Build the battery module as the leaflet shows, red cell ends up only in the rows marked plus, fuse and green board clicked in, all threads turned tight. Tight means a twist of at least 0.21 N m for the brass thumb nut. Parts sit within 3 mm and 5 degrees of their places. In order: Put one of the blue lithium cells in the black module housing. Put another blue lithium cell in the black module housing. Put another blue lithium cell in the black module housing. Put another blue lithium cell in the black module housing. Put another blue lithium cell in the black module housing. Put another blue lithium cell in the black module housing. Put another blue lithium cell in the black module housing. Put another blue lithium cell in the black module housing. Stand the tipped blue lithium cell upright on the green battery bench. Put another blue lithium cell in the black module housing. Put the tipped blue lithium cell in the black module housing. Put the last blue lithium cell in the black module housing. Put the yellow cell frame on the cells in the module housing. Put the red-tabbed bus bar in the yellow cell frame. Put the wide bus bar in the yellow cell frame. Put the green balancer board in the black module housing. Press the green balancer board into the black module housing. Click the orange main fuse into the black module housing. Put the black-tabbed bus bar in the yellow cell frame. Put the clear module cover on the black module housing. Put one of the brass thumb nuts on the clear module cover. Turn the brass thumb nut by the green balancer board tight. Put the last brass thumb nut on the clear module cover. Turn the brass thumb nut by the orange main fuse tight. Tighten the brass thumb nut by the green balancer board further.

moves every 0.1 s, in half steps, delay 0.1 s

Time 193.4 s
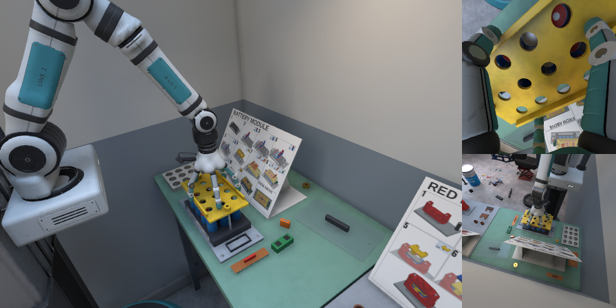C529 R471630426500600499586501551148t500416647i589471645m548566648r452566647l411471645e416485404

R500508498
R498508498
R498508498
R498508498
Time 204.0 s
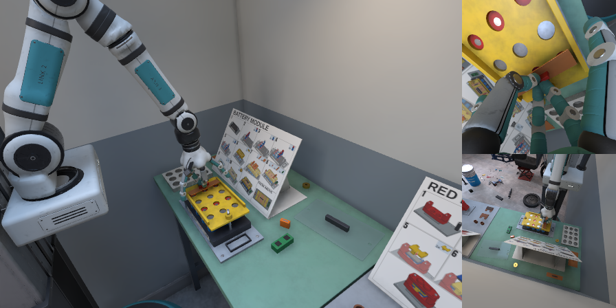C529 R459633441506599508450496586002t500489647i589471645m505505649r494506647l411471645e410483409

R501500494515502512500
R500502496513502509500
R500506498
R498508498m488482487r508490492
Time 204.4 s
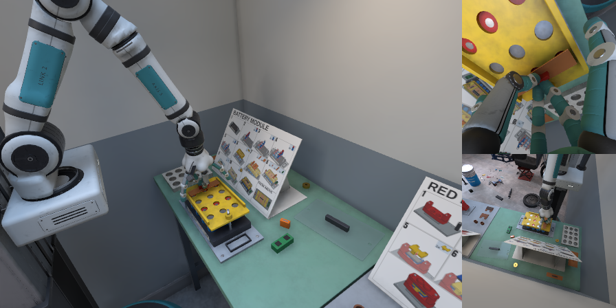C529 R460634440500599516451486586002t500489647i589471645m505505649r494506647l411471645e413484407

R498510498
R498510498
R498498498
hold
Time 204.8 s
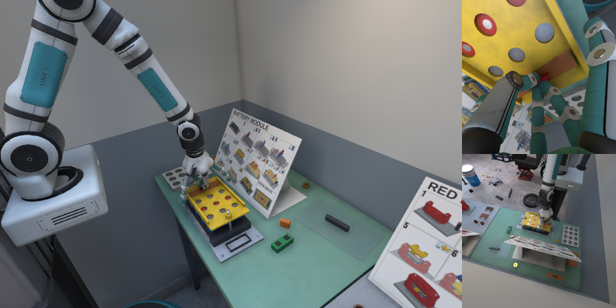C529 R460635440501599516451486586001t500488648i589471645m505504649r494505646l411471645e414485408

Rr509490492
hold
hold
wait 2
R498502498
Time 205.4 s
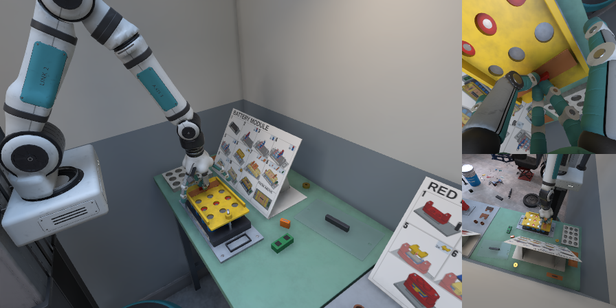C529 R460635440501599516451486586001t500488648i589471645m505504649r494505646l411471645e414484408

R498506498
R498510498
R498498498
hold
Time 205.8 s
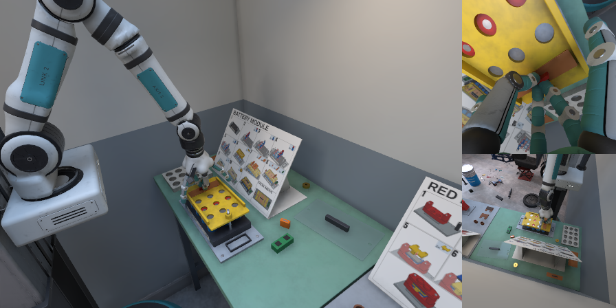C529 R459635440501599516451486586001t500488648i589471645m505504649r494505646l411471645e414485408

hold
hold
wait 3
R500492500
R500486500t500515491m489482486
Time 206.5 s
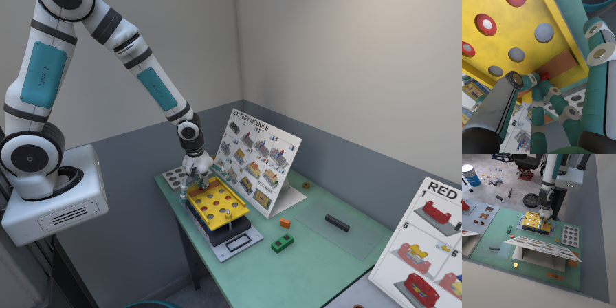C529 R459635440500599516451486586001t500488648i589471645m505504649r494505646l411471645e414484407

R498486498
R498490496
hold
hold
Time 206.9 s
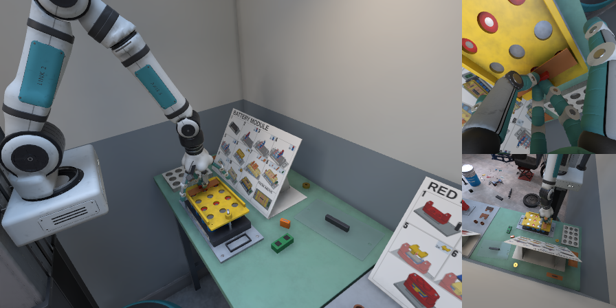C529 R459633440501599516451486586001t500488648i589471645m506504649r494505646l411471645e412483407

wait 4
R498498496
hold
hold
hold
R500498498496502498500
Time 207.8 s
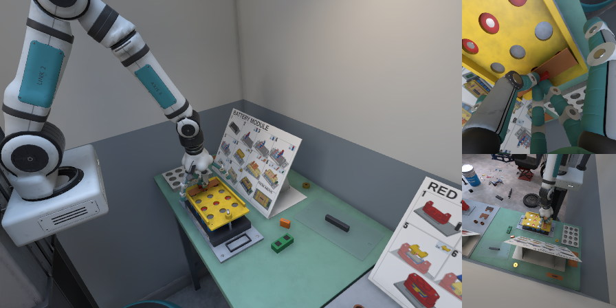C529 R459633440501599516451486586001t500488648i589471645m506504649r494505646l411471645e412483407

R498500500490504495500
R498500504485504492500
R495500506483504490500
R498502504487504493500
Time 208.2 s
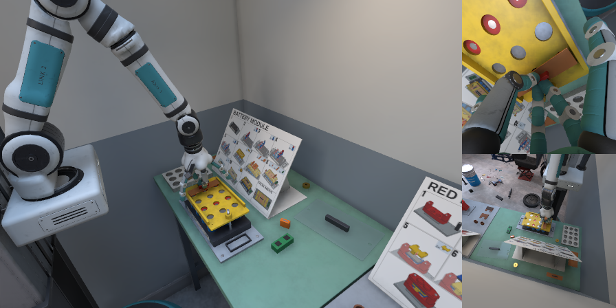C529 R459633440504599510453493588001t500488648i589471645m506504649r494505646l411471645e411483409

R498506500
R500510496
R500510496
R498510498
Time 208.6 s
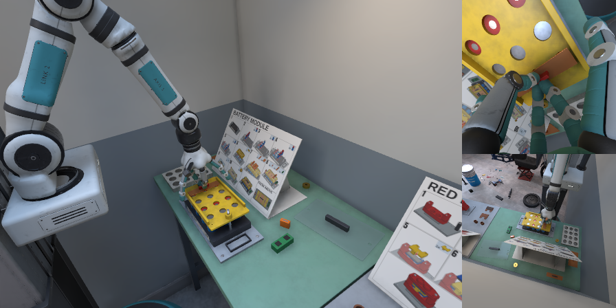C529 R459635441507600504454500589001t500488648i589471645m506504649r494505646l411471645e412485412

R498508498
hold
R498498498
hold
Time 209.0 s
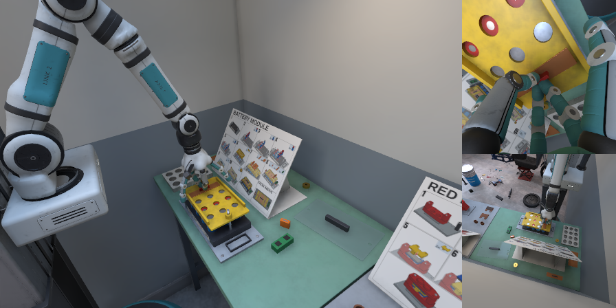C529 R459636441507600504454500589001t500488648i589471645m506504649r494505646l411471645e412485412

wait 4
Rt500509496m493490493r505495496
R500496496t500501500m499499500r500499500
Rt500499500m501501499r500501500
R498494498
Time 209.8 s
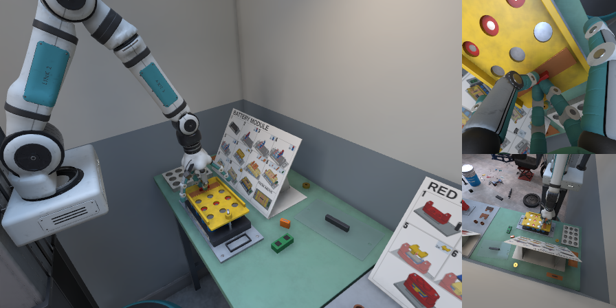C529 R459636441507600504454500589004t500487649i589471645m506505649r494505647l411471645e412485412

R498486498t500499499m500501498r500501499
R498478498m500501498r499501499
R498484496t500496499i504499498m502504499r497504500l496499498
Rt500494499i513496493m504509499r496507500l488496493
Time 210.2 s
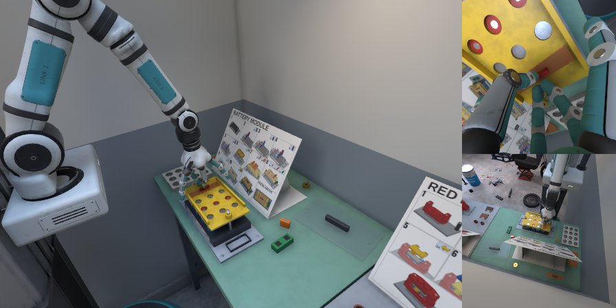C529 R459633441507600504454500589006t500485648i589471645m508506647r493506646l411471645e410483411

R498498498t500493499i513495492m505510500r495509501l487496492
Rt500496500i513496492l487496492
Rt500499500i512496491r498505501l490496493
R498488502500494500500t500505500i511496491m498498500r502499500l489496491
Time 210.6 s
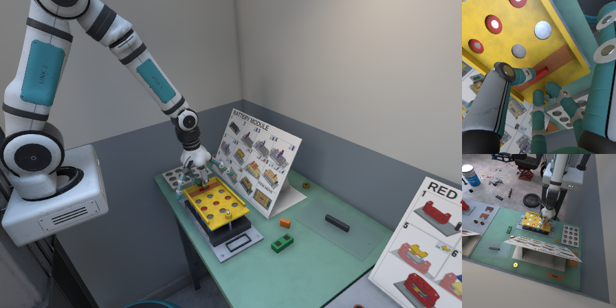C529 R459632441507600504454500589024t500479647i605466635m512516647r488515646l395466636e410483410

R495470508500484500500t500509496i506498495m494494497r505494497l494498495
R490460523498478502500t500502500i504499496m498499500r501499500l495499496
R485464543498474502500t500501499m499499499r501500499
R481476566498472504500t500510495i498501502m494492495r505493496l502501502
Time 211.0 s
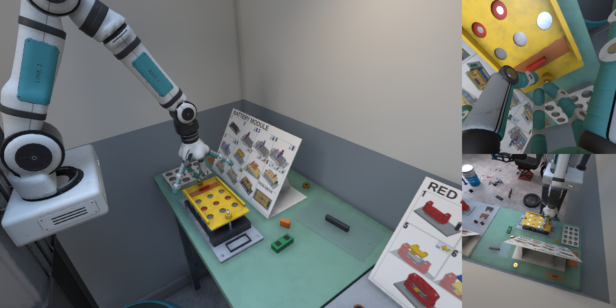C529 R458627445506600503444501583015t500484645i612464630m509512646r491512645l388464630e406481409

R477490586496470504500t500500501i501499499m500500501r500501501l500500499
R476500600498470504500t500502499i499500501m498498499r501498499l501500501
R475508604498472504500t500508495i496501504m495493495r505493495l504501503
R477512602500474504500t500497502i501500499m502503502r499502502l499499499
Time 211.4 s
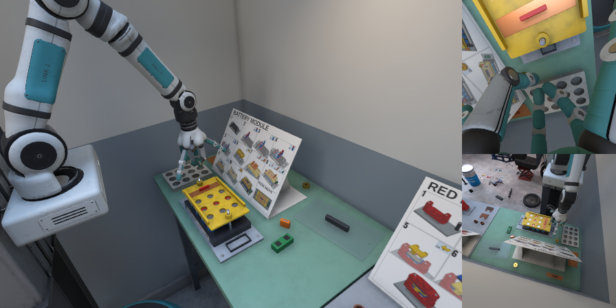C529 R453625464503600502427501568009t500488644i612464630m507510645r492511644l388464630e404483417

R478514600500476504500
R480514600500478504500
R483518603500482504500i504499496m501503501
R491522602502490504500i504499496
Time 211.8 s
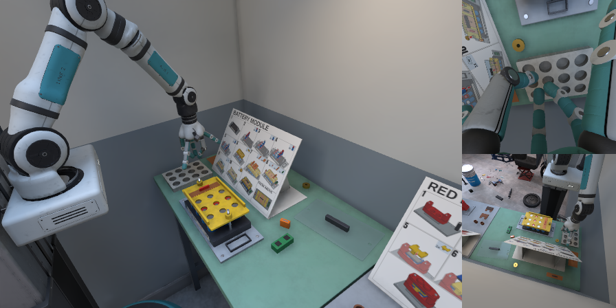C529 R449629487500600500416500554014t500485646i609465633m509512647r491512647l388463630e406490430

R500526600502502504500
R510530598499514506500
R520534595497524506500
R531538592498534504500
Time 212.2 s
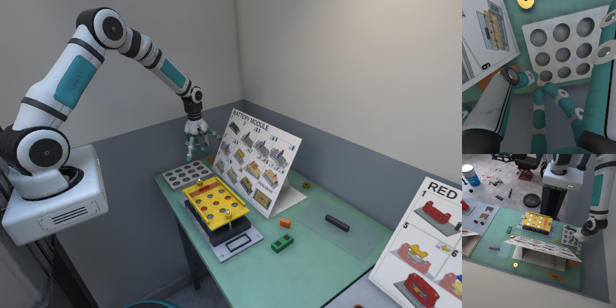C529 R450635509496600498418498558015t500484647i610465632m509513647r491513647l388463629e410503444

R537540590498538504500
R544540579498538504500
R552538564496536502500
R552534542496530502500
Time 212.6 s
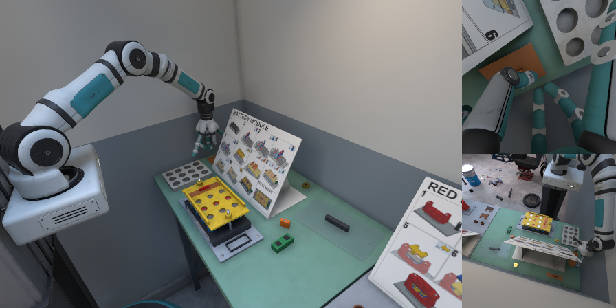C529 R460645529492600496440499580015t500484647i610465632m509513647r491513647l388463629e418530458

R548526523498524500500
R535514510500516500500
R516504502
hold
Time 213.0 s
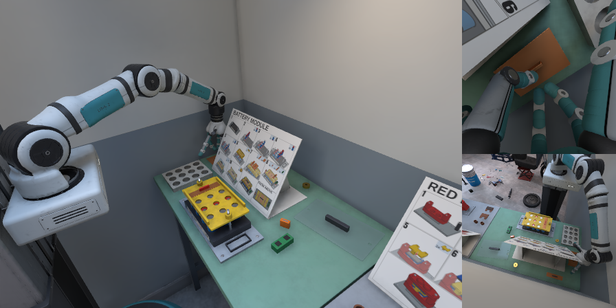C529 R468649533491599495450500587015t500484647i610465632m509513647r491513647l388463629e421542459

R498496498500500498500
hold
hold
R503508490
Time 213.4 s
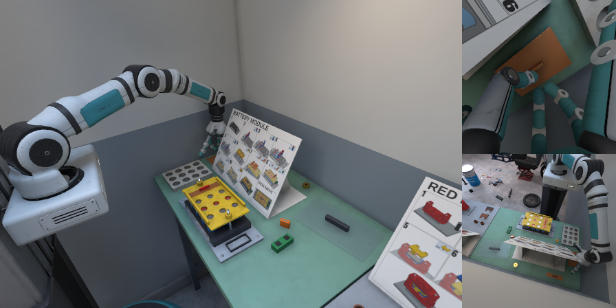C529 R468649533491599495450500587015t500484647i610465632m509513647r491513647l388463629e422543459

R504516484500498500500
R504520484
R503518490
R501516494
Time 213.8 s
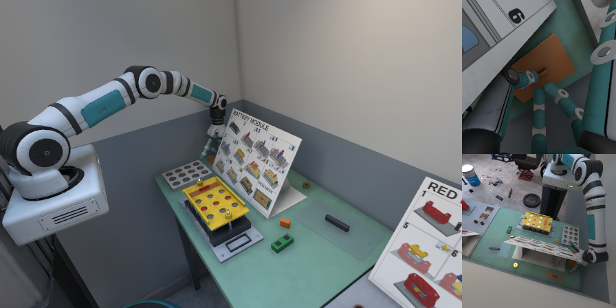C529 R469653531491599495450500586015t500484647i610465632m509513647r491513647l388463629e422544459

R500514496
R500512498
R498508498
hold
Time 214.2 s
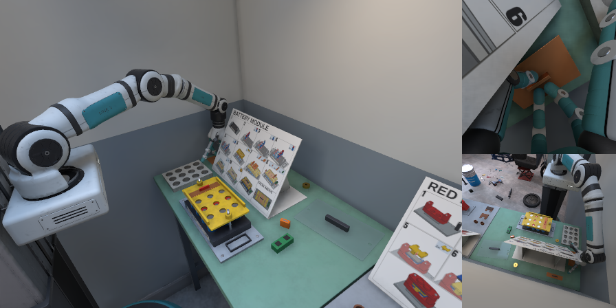C529 R469657531491599495449500586015t500484647i610465632m509513647r491513647l388463629e423546459

R498498496
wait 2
Rt500502500m499499500r501499500
Rt500505500m497496500r503496500
Rt500505500
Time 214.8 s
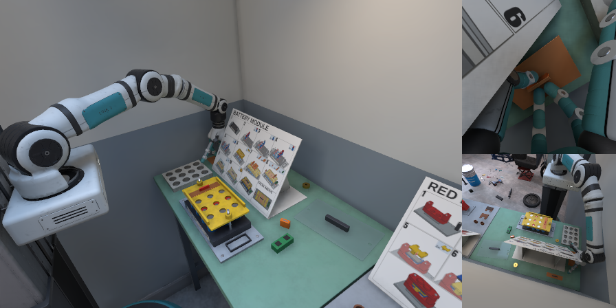C529 R469657531491599495449500586014t500485647i610465632m509513647r491512647l388463629e423546459

Rt500505500m497496500r503496500
Rt500500499m497495500r503496500
Rt500500499m496495499r503495500
R498500498m495494501r502498500
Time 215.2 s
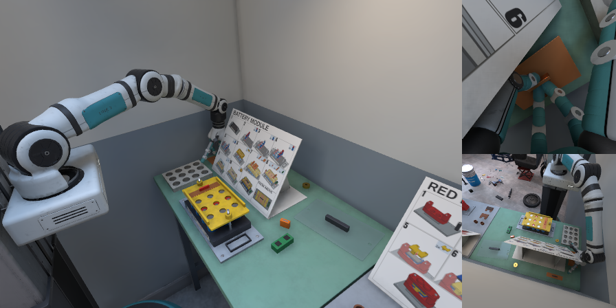C529 R469657531491599495449500586006t500488647i610465632m507508648r494508648l388463629e423546459

Rt500505498i503499497m495495499r503497498
Rt500511494i501499499m493493493r506494494l504502504
Rt500517491i497500502m491490489r509490491l506502505
R498498496t500517490i495501504m491489488r510489490l506502505
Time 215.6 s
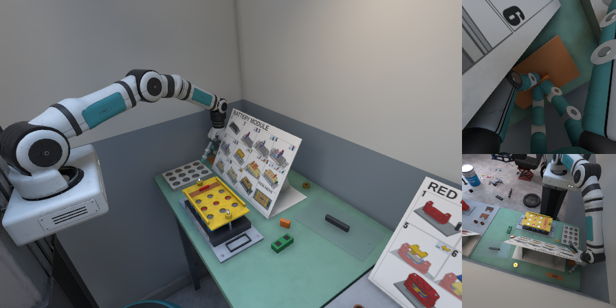C529 R469657531491599495449500586003t500489646i609465633m506506648r494506647l389464631e423547459

R496484498i494502505m491489490r509489491l506502505
R490466499500498502500t500514491i496502503m490488490r509488491l506502505
R478450496502494502500l506502504
R467444491502488500500i498501501l506502504
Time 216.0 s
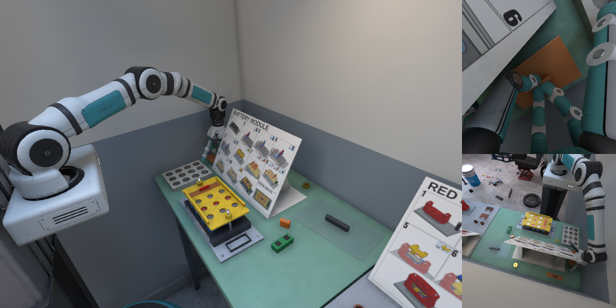C529 R467653531490599495448500586003t500490646i601467639m506507647r495507647l397466637e422544459

R459442474502480500500i497501502l506502504
R454442455504470500500i496501503m491488491l507502504
R459444433506462503500i495501503r509487491l507502504
R462446418504454502500i498500501
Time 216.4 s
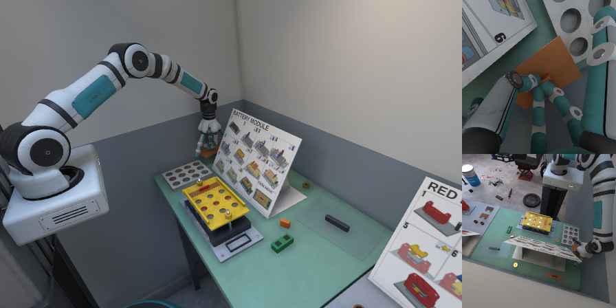C529 R458641524491600496434497575003t500490646i598468641m506507647r495507647l404469642e418526456

R469450408504454502500i501500499l505502502
R474456403504456502500i500501500r509487490
R484462400502466502500
R492466399500478502500i497501501l501500501
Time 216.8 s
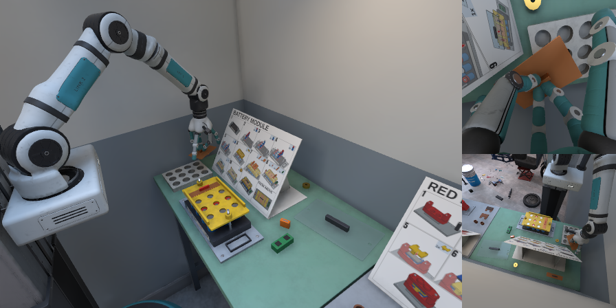C529 R452631502491600497412494547003t500490646i596469642m506507647r495507647l411471645e412502441

R507472398498494500500
R517478397498508500500i497500501
R523482396498516500500i496501502
R527484396496520500500
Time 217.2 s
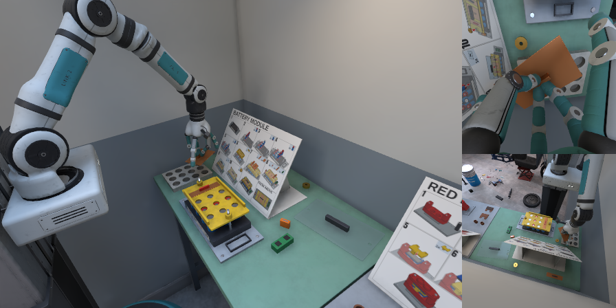C529 R454627480491600496413494549003t500490646i593470643m507507647r495507647l411471645e411492429

R529486396496522500500
R529490396496524500500
R529494396496526500500
R529498396496526500500
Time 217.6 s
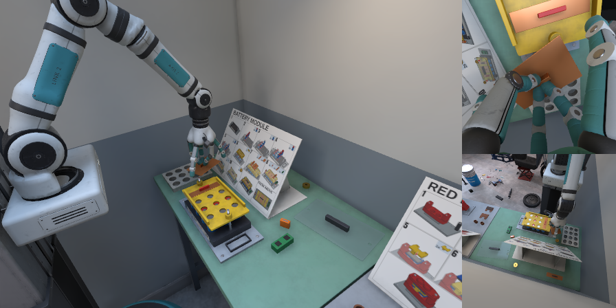C529 R460625461491599496422495562003t500490646i590471645m507507647r495507647l411471645e412488421

R531504397496528500500
R529512398496528498500i499500500m491489492r509486490
R524522402496528498500
R519528410496528498500
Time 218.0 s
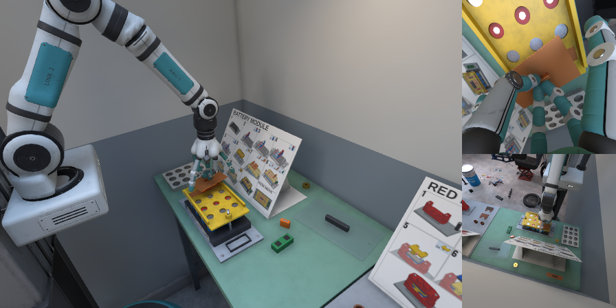C529 R466628437491599496438497579002t500490646i589471645m507507647r495507647l411471645e416486410

R513526429496522498500
R509520451496516498500
R505510474
hold
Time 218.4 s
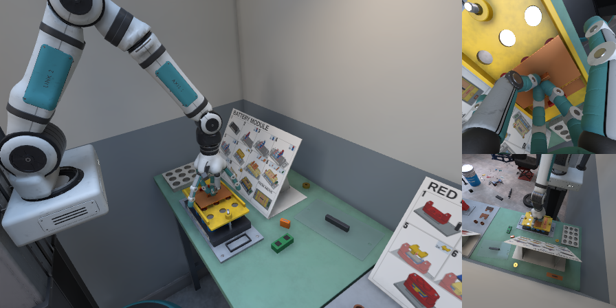C529 R469633426491599495449499586002t500490646i589471645m507507647r495507647l411471645e419487406

hold
hold
hold
R498498498m492490492r508485489
R498500496504502498500
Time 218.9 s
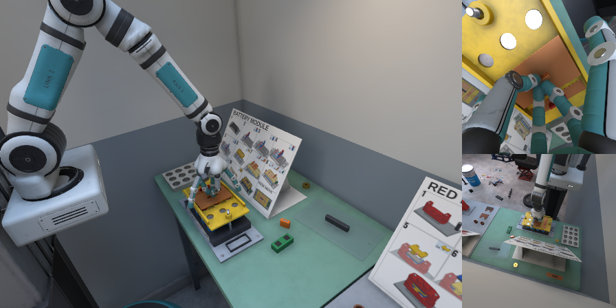C529 R469633425491599495449500586002t500490646i589471645m507507647r495507647l411471645e419487406

R498502496508502499500
R500504498
R498508498
R498510498
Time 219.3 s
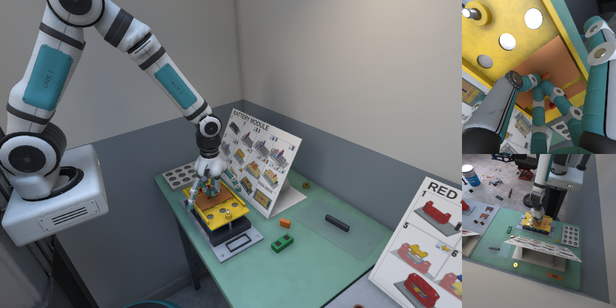C529 R469634425492600498449497586002t500490646i589471645m506507647r495506646l411471645e420488406

R498508498
R500508498
R498506498t501515491m492491493
R498498498
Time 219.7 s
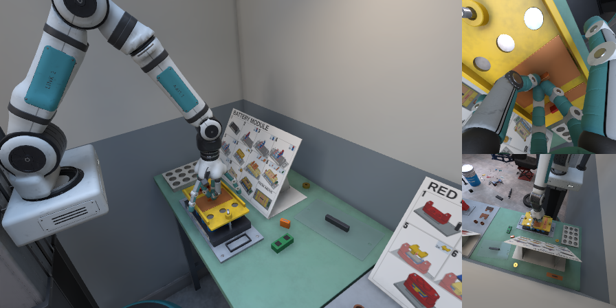C529 R469636425492600498449497586002t500490646i589471645m507507647r495506646l411471645e421489406

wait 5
Rt501514491m493492494
Rt500507496m497496497r504493495
R498496498t500499500m500501500r500500501
Rr500501500
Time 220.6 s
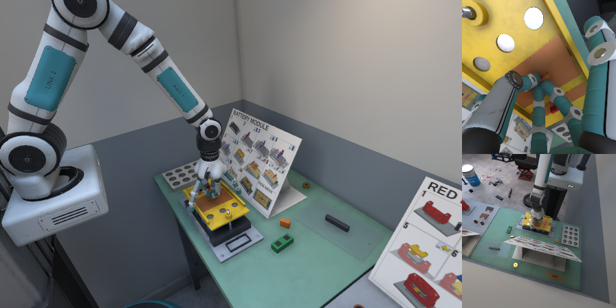C529 R469636425492600498449497586003t500489646i589471645m507507647r495507647l411471645e421489406

R500494498m500500499
R500482498t500500499m500500499r500500499
R500468498t500499499m500501499r499501499
R498464498t500495500i506498497m502505500r497505500l494498497
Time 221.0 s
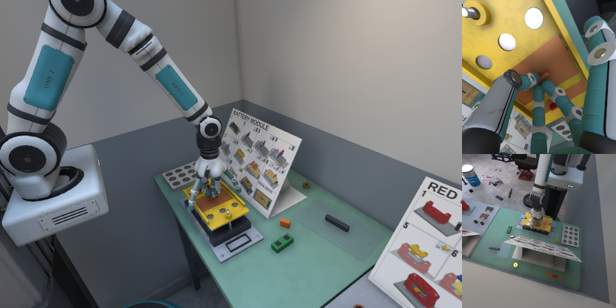C529 R469632425492600498449497586006t500488646i589471645m508508647r494508647l411471645e419487405

R498466498t500496501i513496493r497505500l487496492
R500478498i513496492l482494489
Ri513496491m500502500l485495490
Ri511496491l489497491
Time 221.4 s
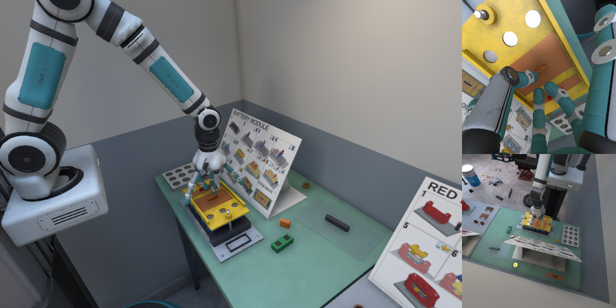C529 R469628425492600498449497586016t500484647i603467637m510513647r491512646l394465635e416485404

Ri510497493l494498495
Rt500490500i505499495m505507500r506493499
Rt500488499i502499497r510486490l508503506
Rt500476505m505507500r510486490l510504508
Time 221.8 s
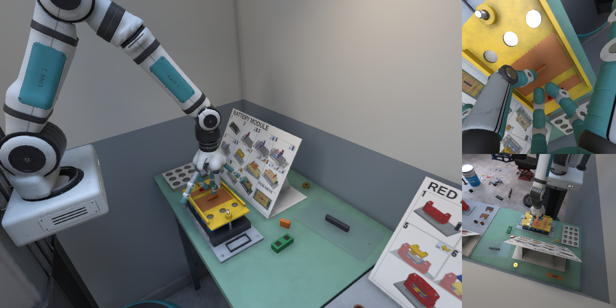C529 R469628425492600498449497586019t500476647i611464630m512517647r495507645l391464633e416485404

Rt500469505m505507499r510487489l517506512
Rt500469503m505507499r509488487l518506510
Rt500468499m506508500r508488487l517505509
Rt500468495m507510501r507490486l514504506
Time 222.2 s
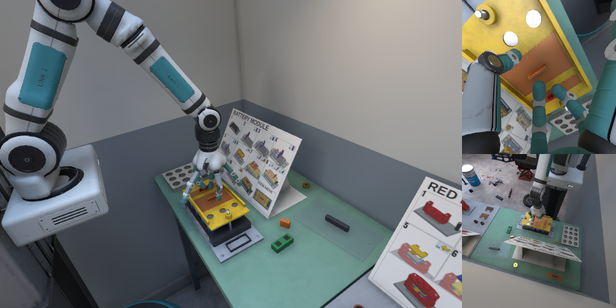C529 R469628425492600498449497586053t500439651i610464631m518525646r507491629l412472646e416485404

Rt500469492m508511501r505493488l512504504
Rt500470489m508511501r504495491
Rt500472486m508511500r502497492l508502502
Rt500479489m506508500r501498493l507502501
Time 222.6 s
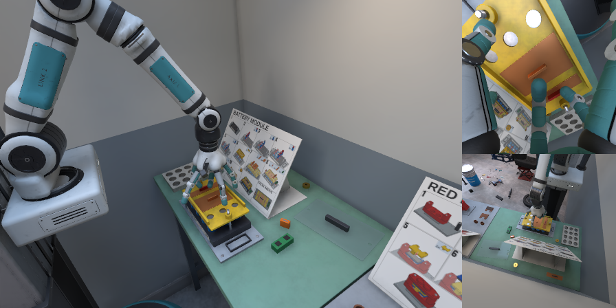C529 R469628425492600498449497586091t500404642i610464631m526536647r512484618l423475650e416485404

Rt500486492r501499494l507502501
Rt500491494r501499494l506502500
R502500496t500492494r501500494l506502500
R522502486502494500500t500493494m501501500r500500494l505502500
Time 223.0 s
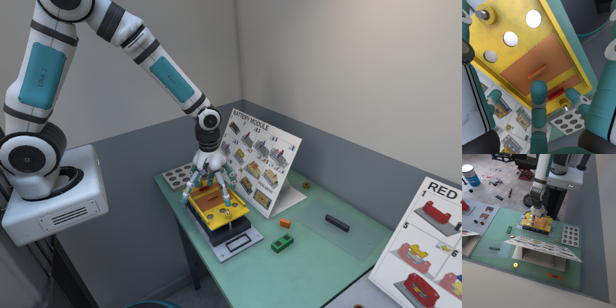C529 R469628425492600498449497586110t500385631i610464631m531542647r513482610l431478651e416485404

R545504473504488500500t500498497r500500494l506502499
R571508457504480498500r500500494l505502499
R586512447506476499500r500500494l505502499
R593514441506474499500r500500494l506502499
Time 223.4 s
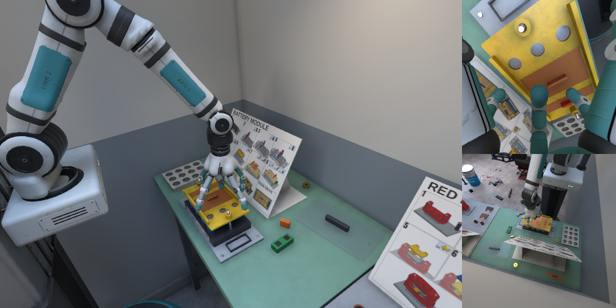C529 R483630417492600501438494578113t500381627i610464631m531543647r513482601l439480650e425490401

R593516439504472496500r499501494l506502499
R591520439504470496500r499501494l506502498
R589526437506470497500l505502498
R583536436507470495500l505501498
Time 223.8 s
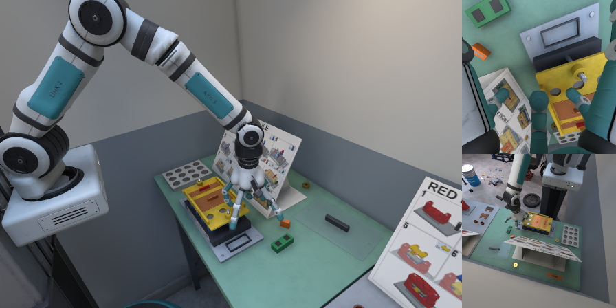C529 R503635404492600503423492563112t500381627i610464631m531543647r512483594l446483648e437500394

R577544438505468494500
R573552439505470494500
R566556445505472494500
R551548455505478494500
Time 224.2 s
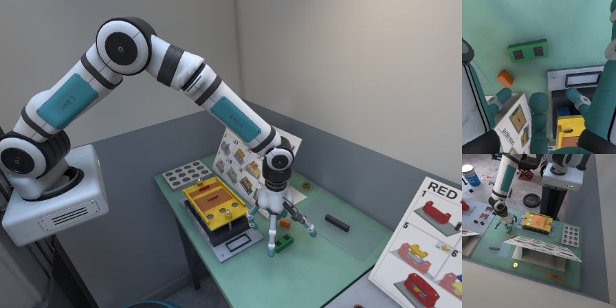C529 R518645392494600506411492546112t500381627i610464631m531543647r512483593l449483647e446510389

R535532469503484494500
R518514484500492496500
hold
hold
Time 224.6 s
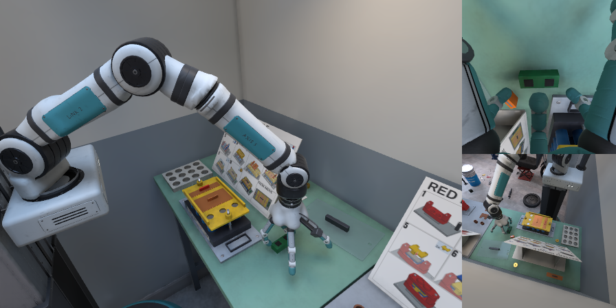C529 R525651386495600507407493536112t500381627i610464631m531543647r512483593l449483647e452520385

R496498502
hold
hold
R498498502
R498498504
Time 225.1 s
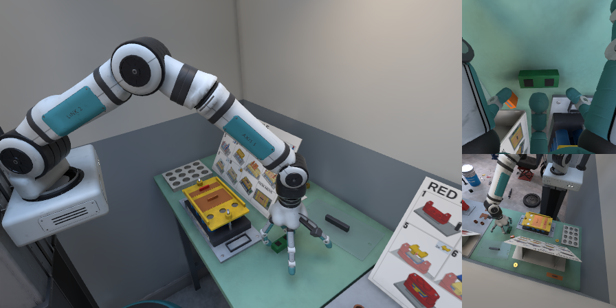C529 R524651387496600507407493536112t500381627i610464631m531543647r512483593l449483647e451520385

hold
hold
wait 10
Rl483495500
hold
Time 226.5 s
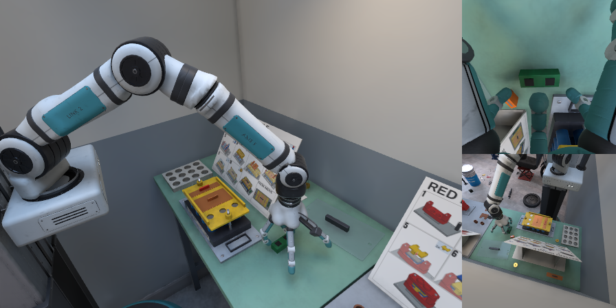C529 R524651387496600507407493536112t500381627i610464631m531543647r512483593l449483647e451520385

hold
hold
hold
hold
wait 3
